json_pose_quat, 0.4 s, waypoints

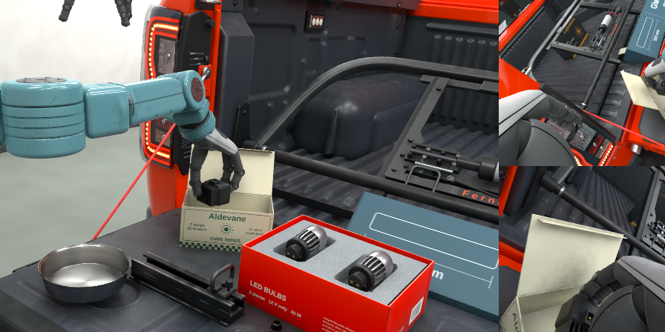R 642 -168 978, -3 6 -100, 96 28 -1, 46, tips 16 17 124, 21 76 125, 4 79 125. L 449 43 1266, 0 0 -100, -100 0 0, 96, tips 15 12 123, 21 -106 124, 4 -106 125. Camera 315 -1082 1335, 38 87 -30, 92 -37 10
{"right": {"position": [0.642, -0.168, 0.978], "rotation": [0.032, -0.598, -0.801, -0.015], "gripper": 0.046, "thumb": [0.016, 0.017, 0.124], "index": [0.021, 0.076, 0.125], "middle": [0.004, 0.079, 0.125]}, "left": {"position": [0.449, 0.043, 1.266], "rotation": [0.000, 0.707, -0.707, 0.000], "gripper": 0.096, "thumb": [0.015, 0.012, 0.123], "index": [0.021, -0.106, 0.124], "middle": [0.004, -0.106, 0.125]}}

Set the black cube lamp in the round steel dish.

{"right": {"position": [0.567, -0.207, 1.007], "gripper": 0.031, "thumb": [0.016, 0.037, 0.120], "index": [0.020, 0.063, 0.123], "middle": [0.004, 0.069, 0.123]}, "left": {"position": [0.448, 0.043, 1.266]}}
